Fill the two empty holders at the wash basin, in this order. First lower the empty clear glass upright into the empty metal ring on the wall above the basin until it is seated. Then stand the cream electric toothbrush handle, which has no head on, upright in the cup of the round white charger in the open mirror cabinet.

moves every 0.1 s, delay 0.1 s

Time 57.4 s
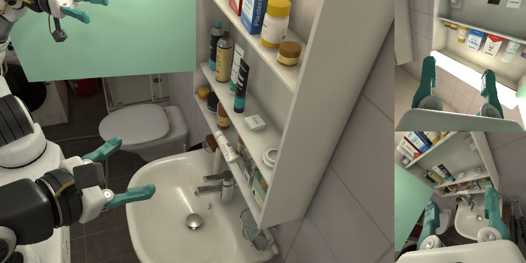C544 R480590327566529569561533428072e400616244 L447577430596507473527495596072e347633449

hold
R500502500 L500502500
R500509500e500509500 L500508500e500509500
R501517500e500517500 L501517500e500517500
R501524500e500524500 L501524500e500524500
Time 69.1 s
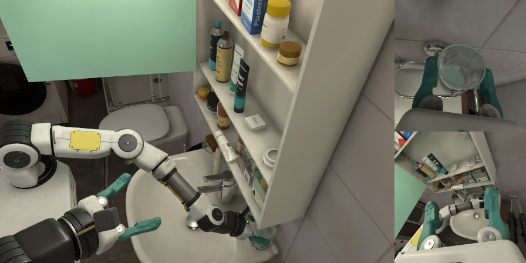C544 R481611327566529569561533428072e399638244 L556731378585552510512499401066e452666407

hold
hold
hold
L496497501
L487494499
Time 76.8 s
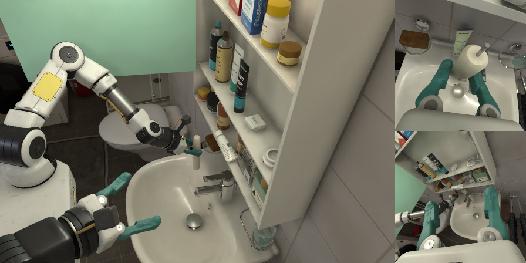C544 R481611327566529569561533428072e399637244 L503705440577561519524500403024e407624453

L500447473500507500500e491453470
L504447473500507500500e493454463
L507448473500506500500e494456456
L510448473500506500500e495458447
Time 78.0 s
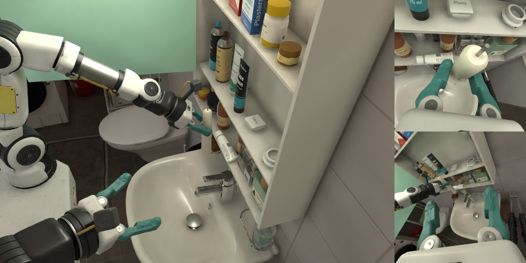C544 R481611327566529569561533428072e399637244 L512650411580560501501500400024e401585401

L512460479500503499500
L509470484500503499500
L506480490
L503490495
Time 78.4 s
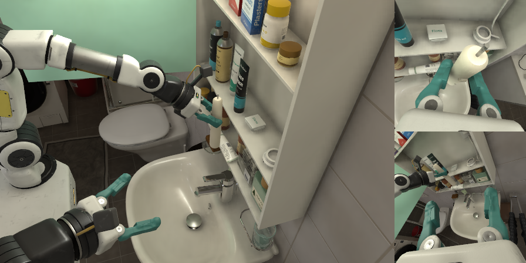C544 R481611327566529569561533428072e399637244 L517634403580561497496500400024e400584397

hold
hold
hold
hold
hold
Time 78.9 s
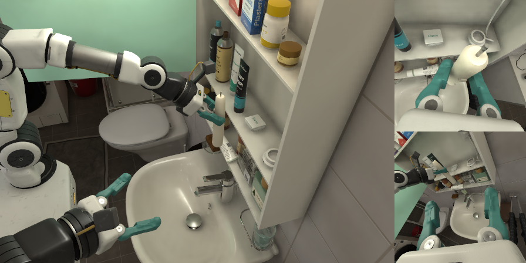C544 R481611327566529569561533428072e399637244 L518632401580560496495500400024e400584397

L498500501500501500500
L498500502
hold
hold
hold
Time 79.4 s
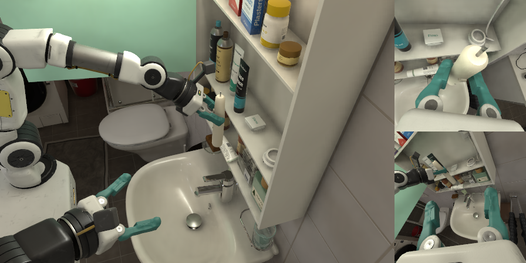C544 R481611327566529569561533428072e399637244 L518632401580560495494500400024e400584397

L508494497
L517488493
L528483489
L536480486499500499500
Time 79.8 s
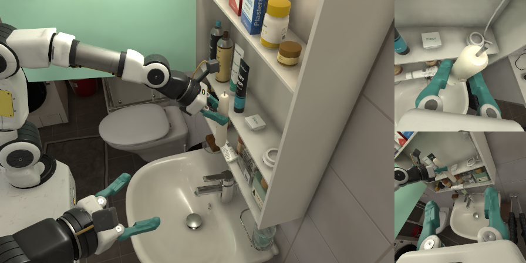C544 R480611327566529569561533428072e399637244 L521630400579561496494500400024e403585398

L541480484
L541483483
L541489483
L540494483
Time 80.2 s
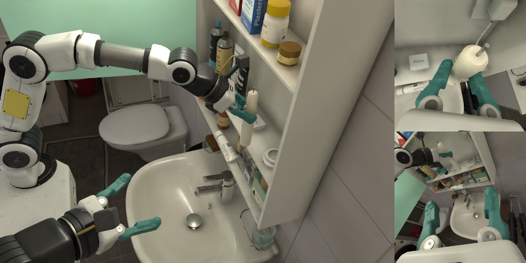C544 R481611327566529569561533428072e399637244 L537623394579561495494499400024e417591400

L533498486
L525500490
L515504494
L506507497
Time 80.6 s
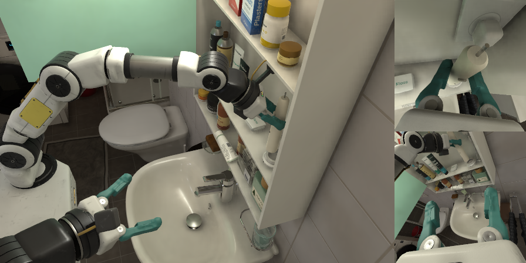C544 R481611327566529569561533428072e399637244 L552623387579561495494499400024e432601397

L501505499
hold
hold
hold
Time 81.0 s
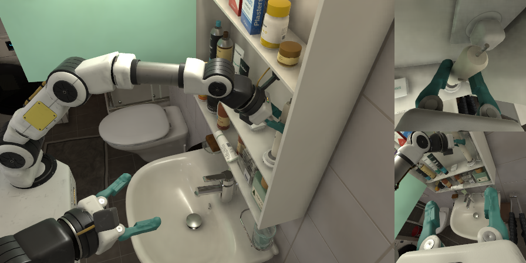C544 R481611327566529569561533428072e399637244 L554625386580560495494499400024e435603396

L498500501
L498502501
L498503501
L498504501
L497505501
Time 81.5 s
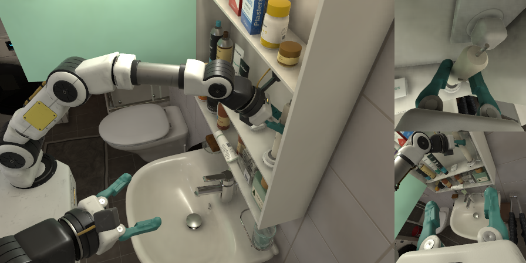C544 R481611327566529569561533428072e399637244 L554626386580560495494499400024e435603396

L497505501
L498505501501500499500
L498505501
L498499501500500500500
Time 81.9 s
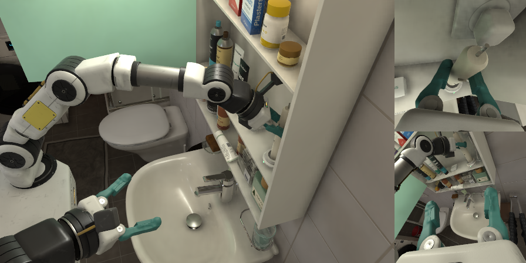C544 R481611327566529569561533428072e399637244 L554629386580560495494500400024e434602397

hold
hold
hold
hold
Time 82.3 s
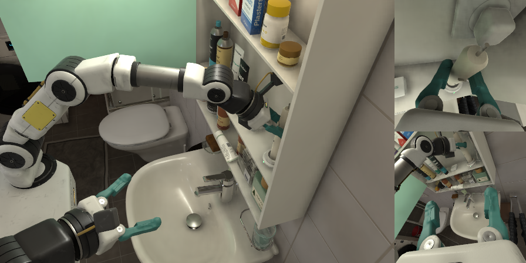C544 R481611327566529569561533428072e399637244 L554629386580560495494500400024e434602396

hold
L498499501500500500530
L499499500
hold
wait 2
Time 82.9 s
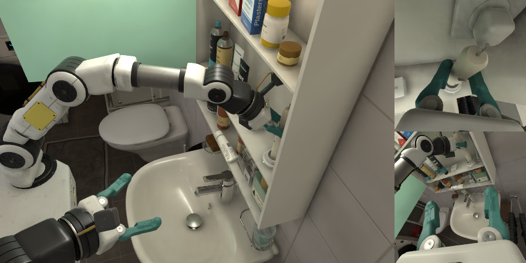C544 R481611327566529569561533428072e399637244 L554629386580560495494500400026e434602396

hold
hold
L491498502
L481497502
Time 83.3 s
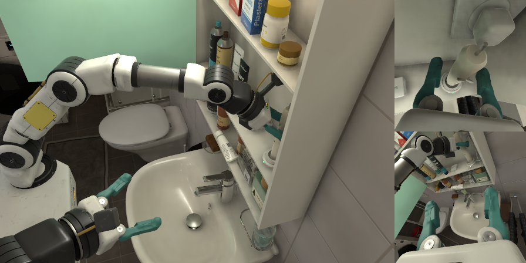C544 R481611327566529569561533428072e399637244 L554629386580560495494500400054e434602396

L469494502
L459494502500500501500
L453495503500500503500
L451496504500500504500
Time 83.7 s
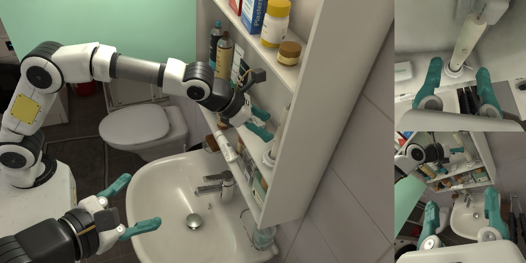C544 R481611327566529569561533428072e399637244 L541627387580560495494500400054e424594397

L454497504501500504500
L458497503501500504500
L467498502500500504500
L476498502
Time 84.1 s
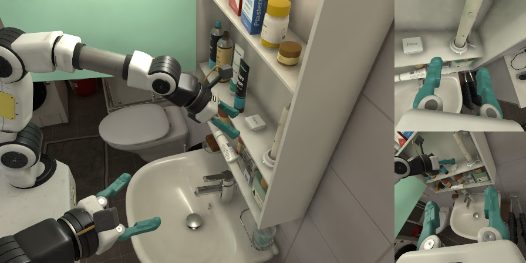C544 R481611327566529569561533428072e399637244 L523626388577563496494501400054e407586396

L486499501500500502500
hold
hold
hold
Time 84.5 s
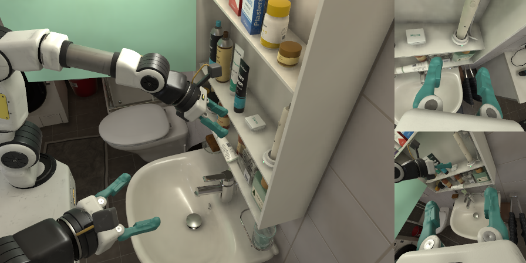C544 R480611327566529569561533428072e399637244 L518626388576565496495500400054e401585395

hold
hold
hold
hold
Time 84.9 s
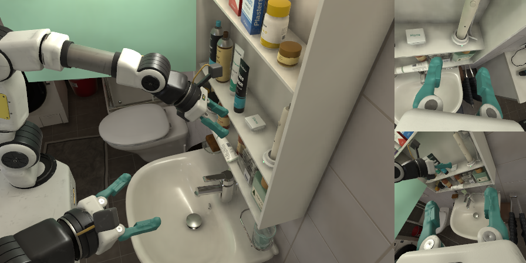C544 R481611327566529569561533428072e399637244 L519626388576565496495500400054e401585395

hold
hold
hold
hold
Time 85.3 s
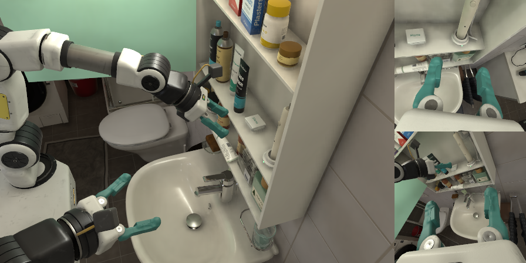C544 R481611327566529569561533428072e399637244 L519626388576565496495500400054e401585395

done
